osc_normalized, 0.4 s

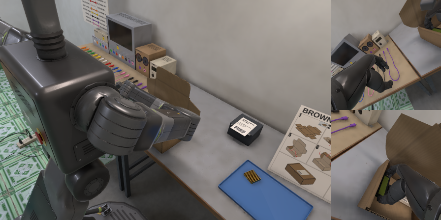R 390 145 852, 0 0 -100, 100 -1 0, 67, tips 15 6 125, 23 88 125, 6 88 125, -10 43 57, -22 41 51. L 286 408 927, 17 0 -98, -98 0 -17, 36, tips 16 -21 124, 23 -72 125, 6 -73 126, -10 -40 66, -21 -39 60. Base. Camera -157 -512 1555, 57 55 -61, 72 -69 6

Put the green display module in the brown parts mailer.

[0.002, 0.003, -0.169, 0.000, 0.000, 0.000, -0.08, 0.000, 0.000, 0.000, 0.000, 0.000, 0.000, 0.000, 0.000, 0.000, 0.000, 0.000, 0.000, 0.000, 0.000, 0.000, 0.000, 0.000, 0.000, 0.000, 0.000, 0.000, 0.25, 0.000, 0.000, 0.000, 0.000, 0.000, 0.000, 0.000, 0.000, 0.000, 0.000, 0.000, 0.000, 0.000, 0.000, 0.000, 0.000, 0.000, 0.000]
